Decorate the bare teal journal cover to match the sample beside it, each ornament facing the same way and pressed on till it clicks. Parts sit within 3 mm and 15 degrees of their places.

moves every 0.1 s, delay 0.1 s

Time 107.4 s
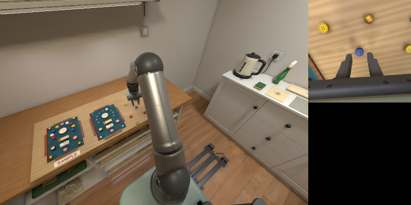C546 R464666400500600500593500538032e495552335

R500519499500501500500
R500517499
R500510500
R500504500
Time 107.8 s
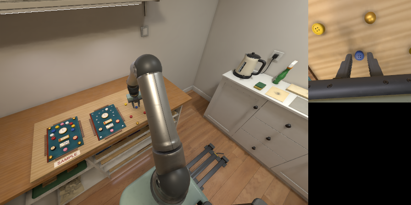C546 R465672400500600500593500537032e494554337

R500502500
hold
R500500500500500500468
hold
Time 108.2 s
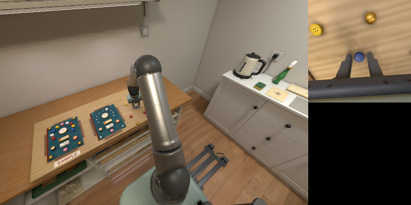C546 R465673400500600500593500537032e494555338

hold
hold
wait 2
R500487500
R498475499
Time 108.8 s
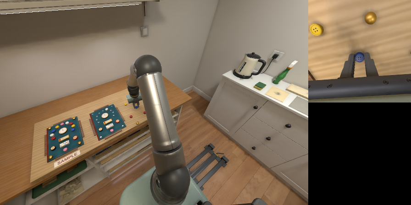C546 R465673400500600500593500537020e494555338

R490478495500499500500
R480488490500498500500
R468493485500496500500
R460495480500495500500
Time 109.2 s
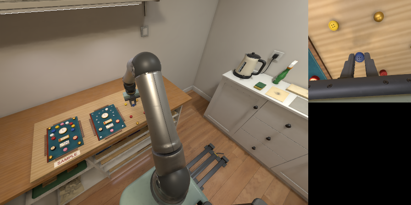C546 R458664397500600500592500539020e493551334

R454498477500495500500
R452500476500495500500
R453500477500495500500e480504494
R457501478500495500500e482505495
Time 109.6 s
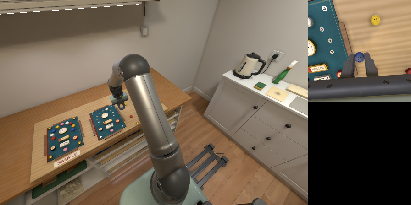C546 R438663387500600500589500546020e484551330

R466502482500496500500
R475503488500497500500
R487505494
R497506498
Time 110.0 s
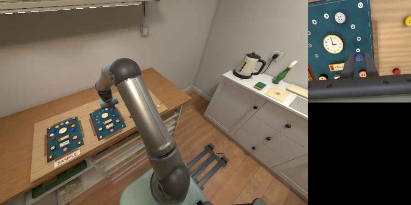C546 R424664380501600500586500551020e476553328

R500504500
hold
hold
hold
R500507500
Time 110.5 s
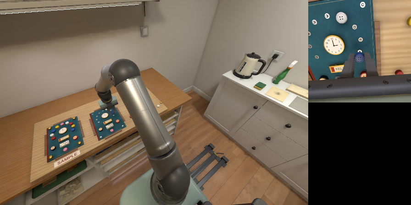C546 R424666380500600500586500551020e476554328

R500515500
R500516500
R500513500
R500510500
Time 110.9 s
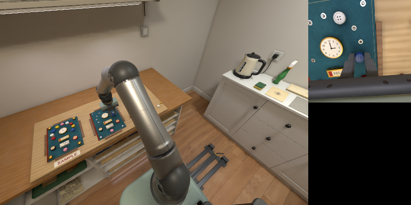C546 R424671380500600500586500551020e474556330

R500507500
R500501500
R500496500
R500495500
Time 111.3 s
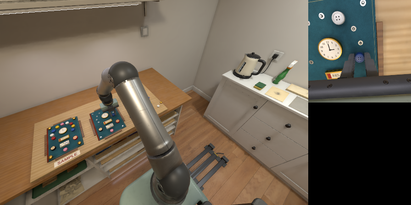C546 R424672380500600500586500551020e474557330

R500496500500500501500
hold
R500498500
hold
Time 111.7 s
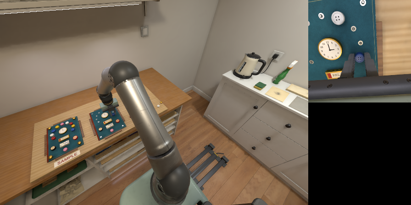C546 R424671380500600500586500551020e474556330

hold
R500502500
R500505500500500500510
R500504500500500500506
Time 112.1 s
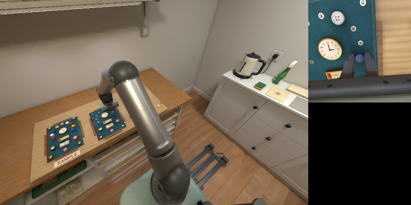C546 R424671380500600500586500551020e474556330

hold
hold
R500498500
R500487500
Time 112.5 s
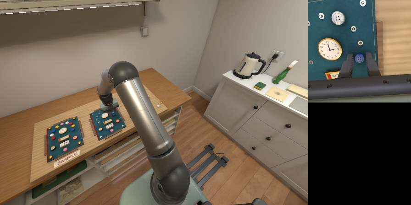C546 R424672380500600500586500551026e474557330

R501477501500500500506
R505479508
R511486518
R519491531
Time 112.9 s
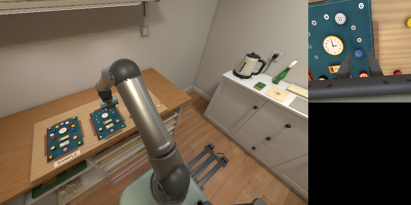C546 R425665381500600500586500551032e476554329

R525493539
R527497543
R527500542500499500500
R521503534
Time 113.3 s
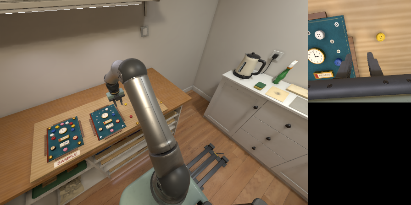C546 R435662397500600500586500551032e482557335

R514506523
R507509511
R503510503500500500500
R500506500
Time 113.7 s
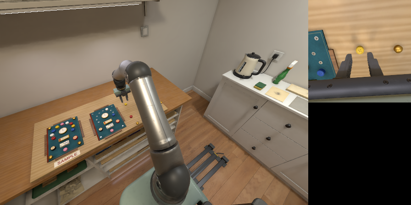C546 R442664408500600500586500552032e484562341

R499502500
hold
hold
R500511500
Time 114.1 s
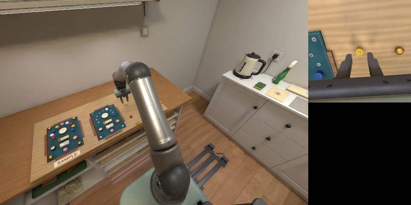C546 R442666408500600500585500552032e484563341

R500520500
R500518500
R500510499
R500505500
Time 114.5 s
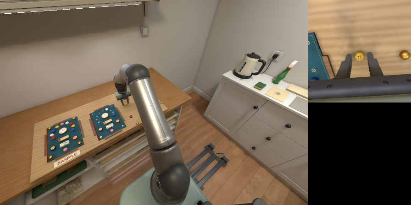C546 R442672408500600500585500552032e483566343

hold
hold
R500500500500500500468
R500500500
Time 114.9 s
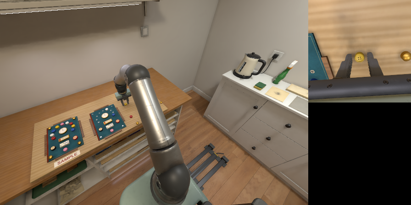C546 R442673408500600500585500552031e483566343

hold
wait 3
R500486500
R499474499
R494478493500501500500
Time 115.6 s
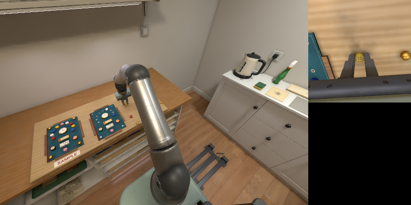C546 R442671408500600500585500552020e483565342

R487489487500502499500
R478494478500503499500
R471495471500505500500
R468497468500506500500
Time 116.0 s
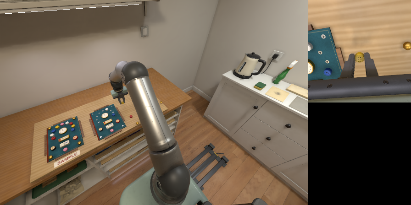C546 R438664404500600500587500550020e481561338

R469500469500505500500
R476502475500504500500
R484503483
R492505492
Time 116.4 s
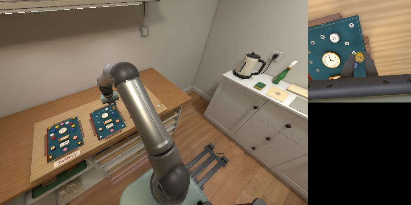C546 R423664389501600500591499542020e474558331

R497507498
hold
hold
R500500500500501500500
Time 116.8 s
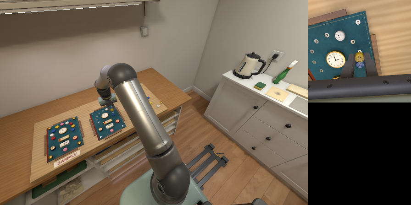C546 R421666387500600500591500542020e472559331

hold
hold
R501507500
R501515500500500501500e501506507
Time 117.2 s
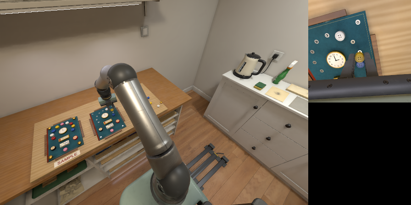C546 R421666387500600500591500541020e472559331

R500516500
R500513500
R500510499
R500507500
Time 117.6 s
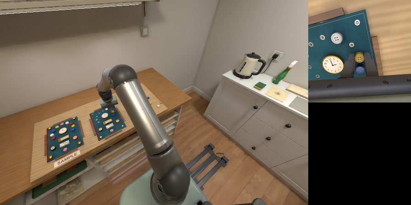C546 R421672387500600500591500541020e472561333

R500502500
R500496500
R500495500
hold
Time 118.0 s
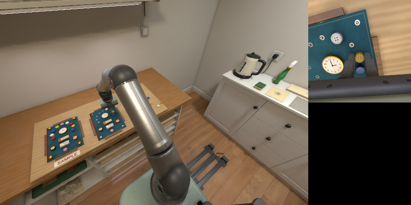C546 R421672387500600500591500541020e472561333

R500498500
hold
hold
hold
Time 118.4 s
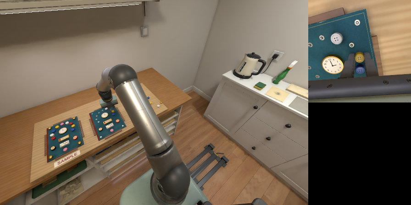C546 R421671387500600500591500541020e472561333

R500503500
R500506500499500500510
R500505500499500500506
R500500500
R500488500
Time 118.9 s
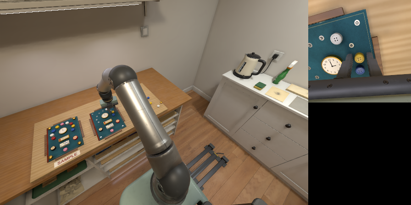C546 R421673387500600500591500541025e472562333

R502477499500500500506
R511478496
R523485493500499500500
R538489490
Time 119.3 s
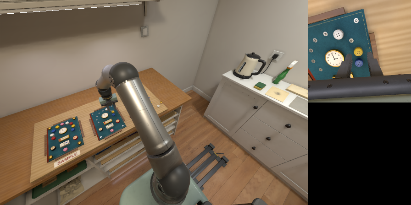C546 R422666387500600500591501541032e475557331

R550492486
R556496484
R554499485500499500500
R542503488
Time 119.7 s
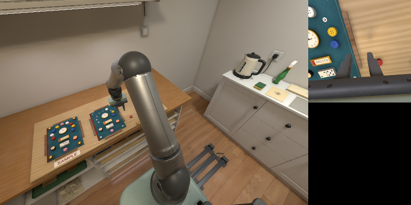C546 R443662380499600500591501542032e486546325

R529506491
R514509496
R504509499
R500507500
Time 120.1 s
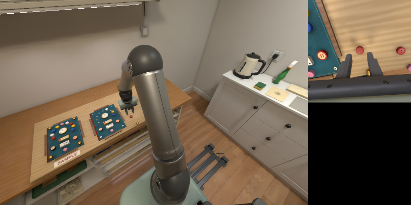C546 R457664376499600500590501543032e493542322

hold
R500500500
hold
R500502500
R500511500500500499500
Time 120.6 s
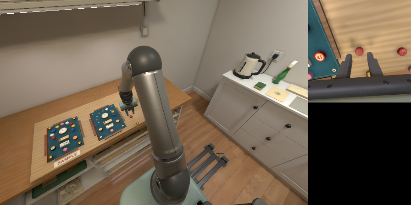C546 R457666376499600500590501543032e492543323

R499520500
R499517500
R500510500
R500504500
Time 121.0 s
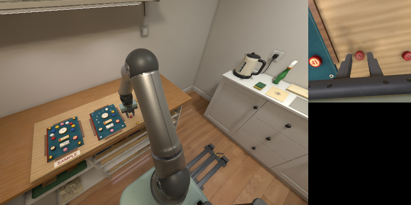C546 R457672376500600500590500543032e490546326

hold
hold
R500500500500500500468
hold
hold
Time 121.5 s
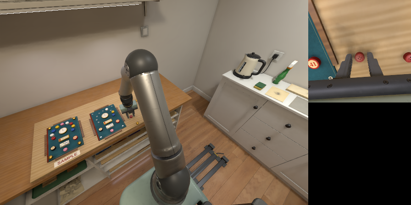C546 R457673376500600500590500543032e490546327

hold
hold
hold
R500487500
R498475501500499500500
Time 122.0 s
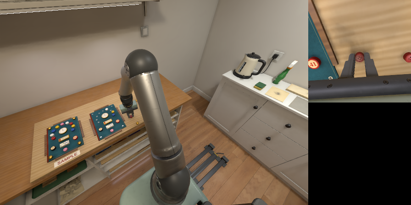C546 R457673376500600500590500543019e490546327

R490477503500495500500
R480488507500490500500
R467494512500484500500
R458496515500480500500
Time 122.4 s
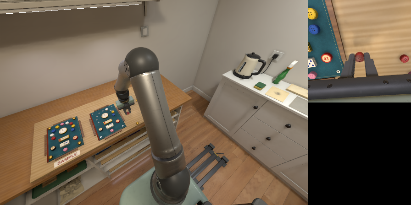C546 R452665378500600500587500550019e490544324

R452499517500477500500
R450500518500476500500
R452500518500476500500
R455501516500478500500
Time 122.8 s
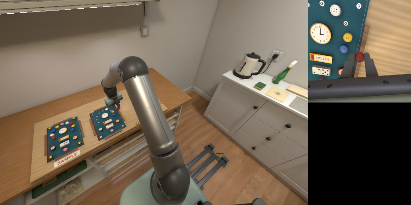C546 R429663386501600499561500579019e482553331

R465502513501483501500
R474504509501488501500
R487505505500493501500
R496507501
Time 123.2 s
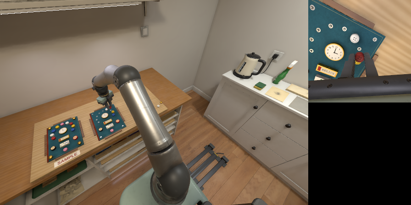C546 R415665392500600500540500591019e474564337

hold
R500501500
hold
hold
R500507500
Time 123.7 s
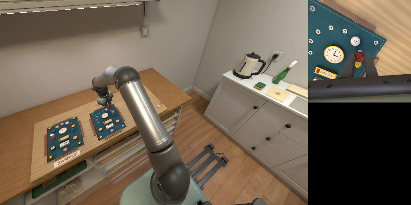C546 R415666392500600500540500592019e474565338

R500514500
R500515500
R500513500
R500510500501500500500
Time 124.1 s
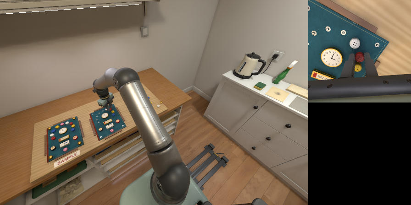C546 R415671392500600500540500592019e473568339

R500508500
R500502500
R500497500
R500495500
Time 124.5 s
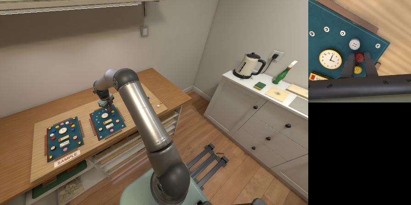C546 R415672392500600501540499592019e472568339

hold
hold
hold
R501502500
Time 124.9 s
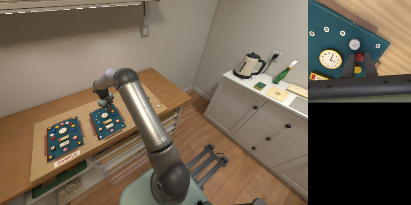C546 R415671392500600501540499592019e473567338

R500505500499500500510
R500504500499500500507
R500501500500500500500
hold
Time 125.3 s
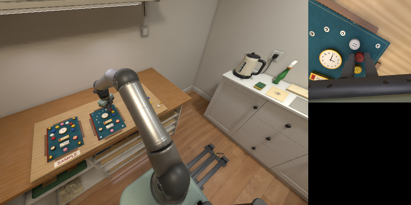C546 R415672392500600500540500592019e473568339

hold
hold
R500498500
R500487500
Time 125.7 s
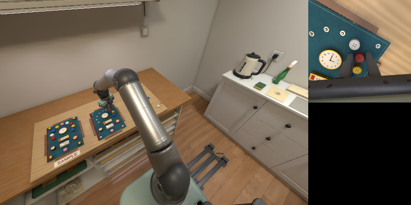C546 R415672392500600500540500592026e473568339

R502477500500501500506e508489497
R511479498500504500500
R522486496500507500500
R534490494500511500500
